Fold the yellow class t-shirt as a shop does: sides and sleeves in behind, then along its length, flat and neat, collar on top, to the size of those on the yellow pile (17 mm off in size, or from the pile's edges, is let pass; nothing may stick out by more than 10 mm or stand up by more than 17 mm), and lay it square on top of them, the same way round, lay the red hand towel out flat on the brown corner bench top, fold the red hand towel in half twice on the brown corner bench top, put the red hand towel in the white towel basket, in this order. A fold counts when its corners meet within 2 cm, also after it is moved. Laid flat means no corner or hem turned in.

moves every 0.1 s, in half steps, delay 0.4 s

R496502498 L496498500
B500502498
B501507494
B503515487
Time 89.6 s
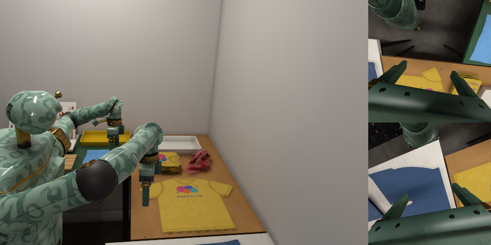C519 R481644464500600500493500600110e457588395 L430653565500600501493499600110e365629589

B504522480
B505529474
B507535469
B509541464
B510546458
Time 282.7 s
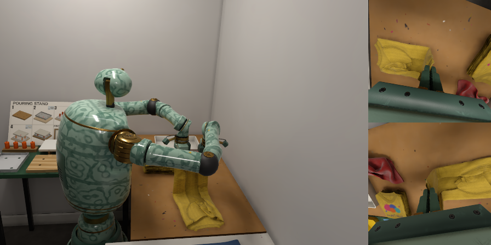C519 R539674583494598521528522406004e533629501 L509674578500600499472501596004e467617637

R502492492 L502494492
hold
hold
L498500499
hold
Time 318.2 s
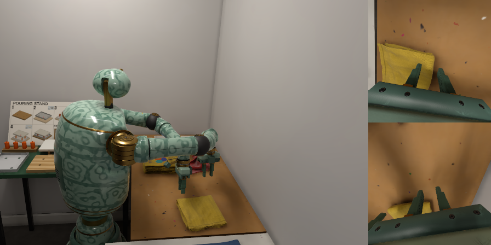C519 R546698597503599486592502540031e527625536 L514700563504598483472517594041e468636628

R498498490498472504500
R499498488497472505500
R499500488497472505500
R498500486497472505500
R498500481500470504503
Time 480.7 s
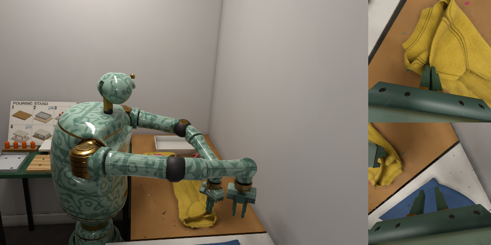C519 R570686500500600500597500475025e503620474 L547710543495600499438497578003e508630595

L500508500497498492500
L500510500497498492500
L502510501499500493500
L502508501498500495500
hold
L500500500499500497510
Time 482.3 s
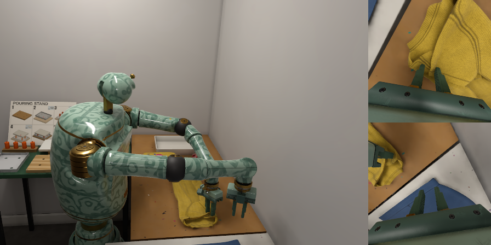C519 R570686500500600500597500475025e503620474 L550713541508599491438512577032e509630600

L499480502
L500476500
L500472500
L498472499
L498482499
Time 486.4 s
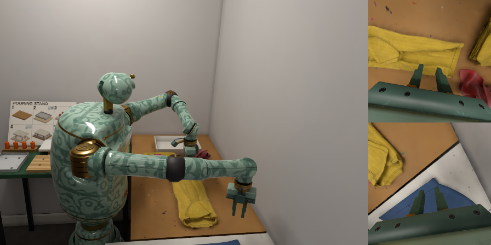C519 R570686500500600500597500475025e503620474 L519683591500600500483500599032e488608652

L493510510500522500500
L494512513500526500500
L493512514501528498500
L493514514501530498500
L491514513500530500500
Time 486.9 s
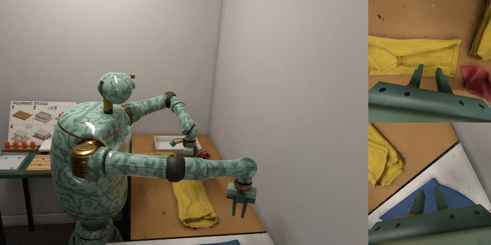C519 R570686500500600500597500475025e503620474 L518685593500600500499500600032e487611654

L490514515500532500500
L490514515500534500500
L492516516500536500500
L491516518500536500500
L489516517500536500500
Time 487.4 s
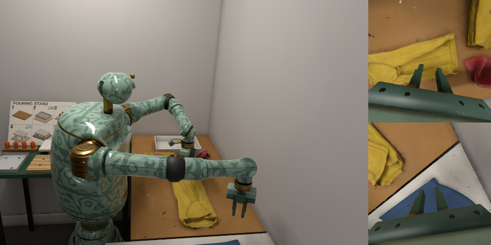C519 R570686500500600500597500475025e503620474 L515689597500600500530500595032e484615658

L491516518500534500500
L492516516500534500500
L492516516501536498500
L490516515501536498500
L489514517500534500500
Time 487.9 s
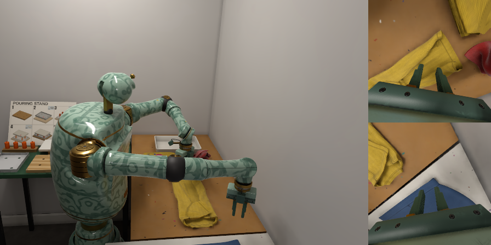C519 R570686500500600500597500475025e503620474 L513693601500600500557500582032e481619661

L490514515500532500500
L493514514500532500503
L493514514500530500500
L493512514500528500500e489500508
L492512512500526500500
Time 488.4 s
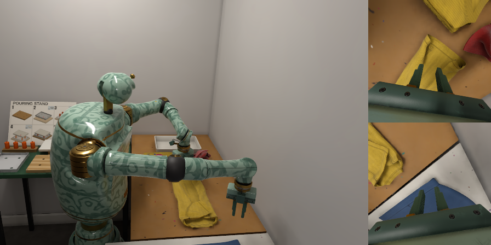C519 R570686500500600500597500475025e503620474 L511698605500600500581500559032e477622664

L492510512500524500500
L493510510500522500500
L496508509500518500500
L496506507500514500500
L497504505501512498500
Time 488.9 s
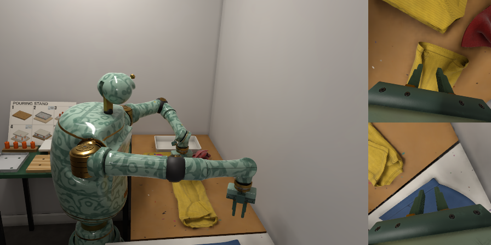C519 R570686500500600500597500475025e503620474 L509701609500600500594500535035e474624666

L496502503501508498500
L496502503500506500500
hold
hold
hold
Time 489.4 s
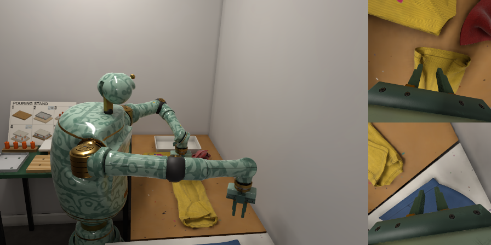C519 R570686500500600500597500475025e503620474 L508703611500600500598500520035e472625667

L497506501500500500497
L497516501500500500495
L496526503
L496532503
L496532503
L495528502
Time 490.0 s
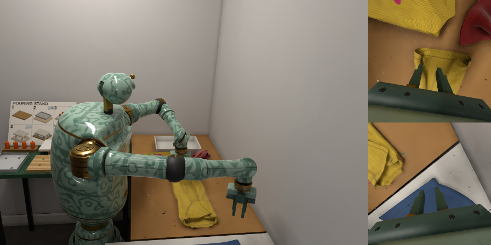C519 R570686500500600500597500475025e503620474 L508705611500600500598500518030e471626667

L496522500
L498516499
L498512499
L498510499
L498508499
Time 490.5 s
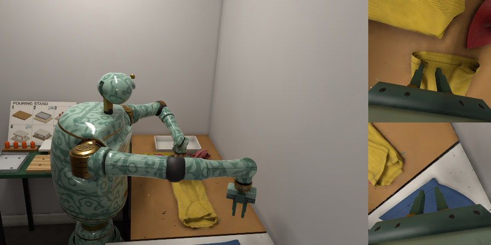C519 R570686500500600500597500475025e503620474 L507713612500600500598500518030e472629667

L498508499
L497508501498500499497
L497508501
R500500500
hold
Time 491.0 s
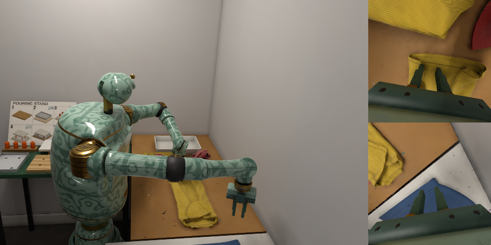C519 R570685500500600500597500475025e503620474 L507716612500600500598500518030e473630666

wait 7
L498506499500500500500
L498506499500500504497
L498504499499498506500
L498502499499500506495
L497502501498500504500
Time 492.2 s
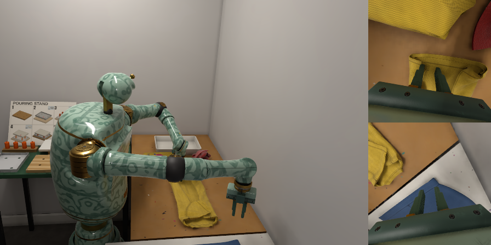C519 R570686500500600500597500475025e503621474 L506716612500600499598501518027e472631667

L496502500498500504496
L496502500500500504500
L496502500500500504496
L494502499500500504500
L494502499498500504497
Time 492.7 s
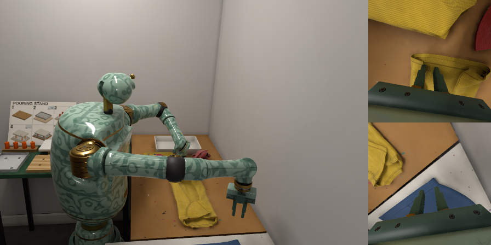C519 R570686500500600500597500475025e503621474 L506716612494600498598506519016e473630666

L494502499498500504500
L494502499500500504497
L494502499
L496502500499500502504
L496502500
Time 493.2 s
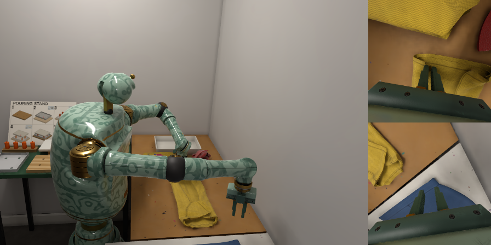C519 R570686500500600500597500475025e503620474 L505716611490599498598510518008e474630665

L494502499500500500495
hold
L495502502
hold
hold
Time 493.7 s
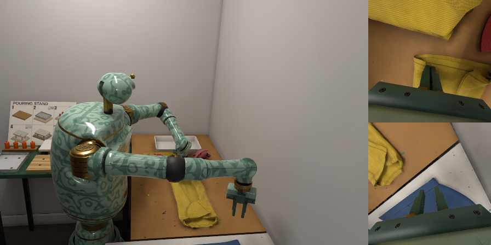C519 R570686500500600500597500475025e503621474 L504716611488599497598512518003e474630665

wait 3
L497500501
L497496501499500502500
L499492502500500504500
L502488501499500506500
L504486502499500506500
L503488504499500506500
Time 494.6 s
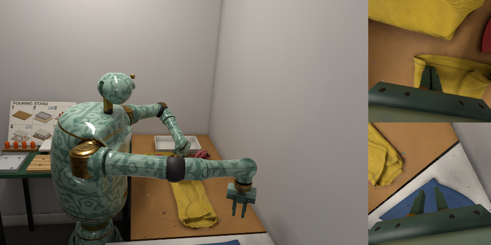C519 R570686500500600500597500475025e503621474 L503716611488599497598512518002e474630666

L504488504499500506500
L509490504499500506500
L513490506499500506500
L514490507499500506500
L514490507499500506500
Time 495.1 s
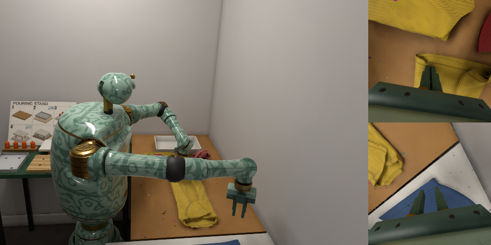C519 R570686500500600500597500475025e503620474 L504713612483598496597518518002e474629665

L513492506499500506500
L511494505500500504500
L507496504498500504500
L504498502499500502500
hold
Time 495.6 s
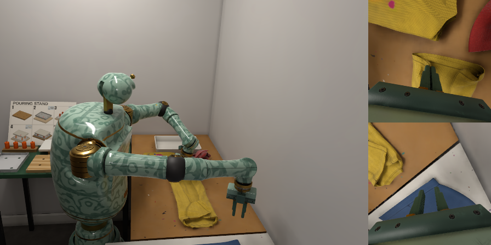C519 R570686500500600500597500475025e503620474 L508710614477597496596524518002e476628664

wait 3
L499498502
L503498504
L507498504
L507498504
L508498506
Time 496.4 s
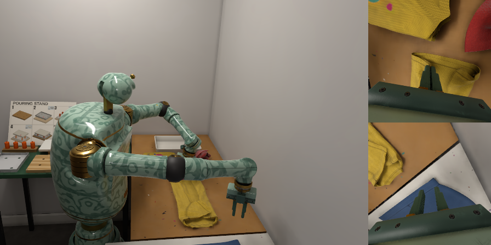C519 R570686500500600500597500475025e503621474 L509710615475597495595526518002e477628663

L510498507
L510498507
L508498506
L504498504
L503500504
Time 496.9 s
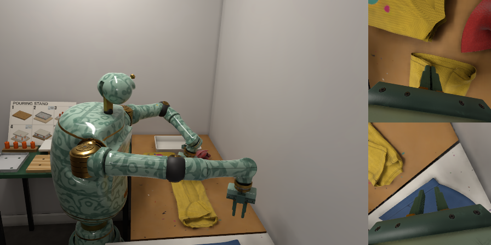C519 R570686500500600500597500475025e503621474 L511709616475597495595526518002e478628663

L502500501
hold
L500498500
hold
hold
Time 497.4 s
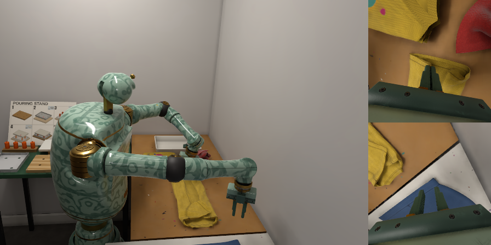C519 R570686500500600500597500475025e503621474 L513709617475597495595526518002e478628663

L499502502501500498500
L499506502500500496500
L498510504501500494500e496498503
L498514504502500492500
L501514503502500492500
L501512503500500491500
L499510502501500489500
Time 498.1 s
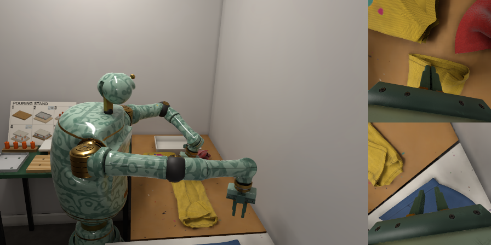C519 R570686500500600500597500475025e503620474 L513710618477597495596524518002e477628663

L497510501503500490500
L499508502502500492500
L500506500502498492500
L498506499503500490500
L498504499501500489510
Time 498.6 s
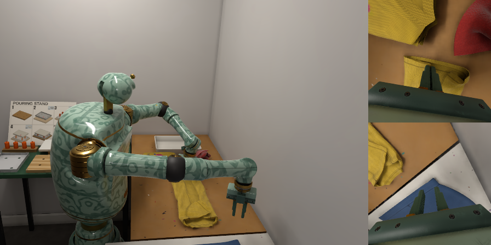C519 R570686500500600500597500475025e503621474 L514714618484599496597516518002e476629664

L502502501502500487506
L504500502503500486500
L505500503503500486506
L508500502502500487516
L508498502501500489500
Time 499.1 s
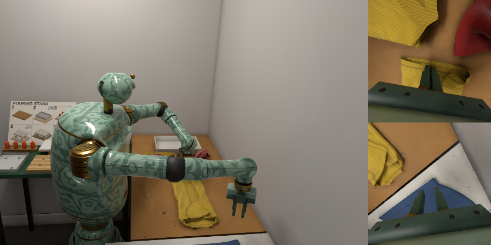C519 R570686500500600500597500475025e503621474 L514716618494600498598507519012e473630666

L508498502503500490506
L508498502502500492500
L506498501501500494500
L504494500
L502488501
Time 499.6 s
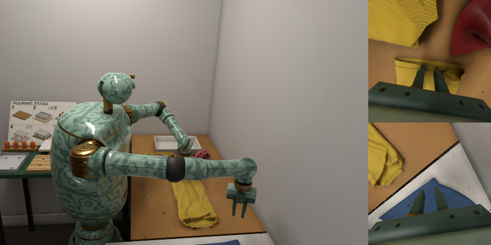C519 R570686500500600500597500475025e503621474 L516715619505600500598495518028e471630667

L500480500
L500476500
L498476499
L497478501
L499486502
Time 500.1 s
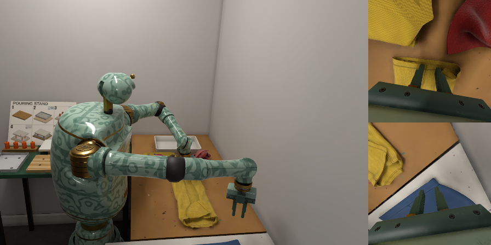C519 R570686500500600500597500475025e503621474 L517714619509600501598491518028e470629668

hold
hold
hold
hold
L505492498499500502497
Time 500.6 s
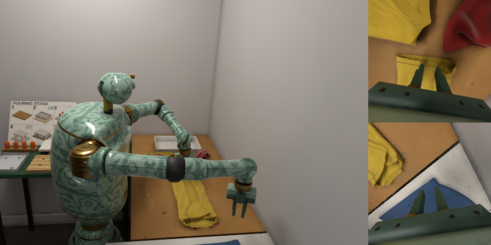C519 R570686500500600500597500475025e503620474 L517709619509600501598491518028e469628669

L513486500500500504492
L522484500500500504500
L530486499499500506494
L532486498498500508500
L532488498498500508500
L525492499499500506500
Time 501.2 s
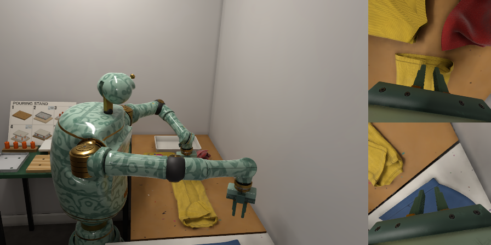C519 R570686500500600500597500475025e503620474 L519707619507600501598493518020e470627668

L516494499
hold
L502498501500500500497
L500498500500500500497
hold
